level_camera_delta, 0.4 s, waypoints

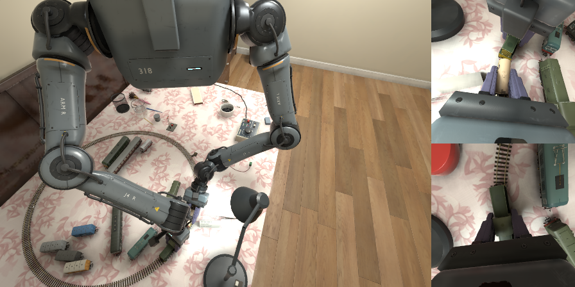R -153 841 159, -19 95 -25, -80 0 61, 37. L -97 839 255, -27 67 -69, -93 0 36, 28. Base. Camera 871, 1 79 61, 100 -1 0

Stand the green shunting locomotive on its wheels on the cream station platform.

R500495500499503501463 L500500500500499500472 B500500500
